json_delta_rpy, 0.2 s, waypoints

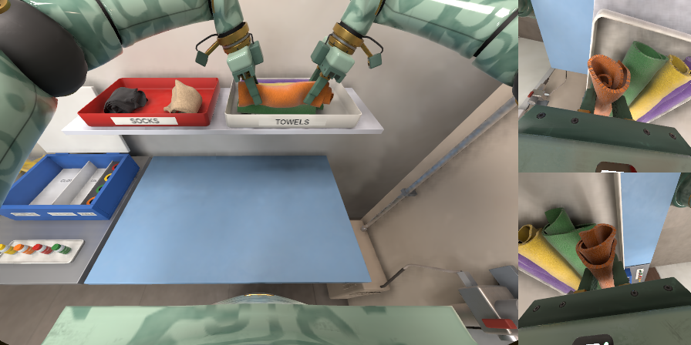R 573 -132 1249, 4 38 -92, -100 -1 -4, 23. L 570 4 1249, 3 -35 -94, 100 0 3, 25. Base. Head 0 50. Camera 114 0 1475, 64 0 -77, 0 -100 0

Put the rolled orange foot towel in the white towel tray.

{"right": {"position": {"x": 0.0, "y": 0.0, "z": -20.0}, "rotation": {"roll": -0.2, "pitch": -3.5, "yaw": -0.2}, "grip": 0.20}, "left": {"position": {"x": 0.0, "y": 0.0, "z": -15.0}, "rotation": {"roll": 0.2, "pitch": -3.6, "yaw": 0.2}, "grip": 0.21}, "base": {"forward": 0.3, "left": -0.3, "turn_left": 0.0}, "head": {"pan": 0.0, "tilt": -0.6}}
